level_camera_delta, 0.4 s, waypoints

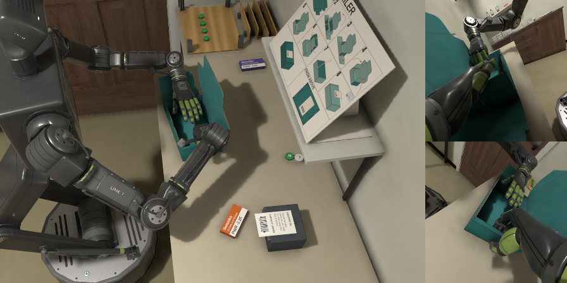R -17 1148 834, 0 100 -1, -30 0 95, 29, tips 15 26 123, 21 70 124, 4 71 124, -12 71 121, -27 71 109. L -97 1176 1000, -1 87 -49, -38 45 81, 30, tips 57 -104 74, 26 -143 97, 4 -153 102, -17 -145 97, -40 -123 85. Base. Camera 1184, 2 80 60, 100 -2 0

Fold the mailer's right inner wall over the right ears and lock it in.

R502500494500500500477t501518496i500490499m500493499r500498500l500496500 L499506500498500502499t499500500i500500500m500500499r500500500l500500500 B500500500
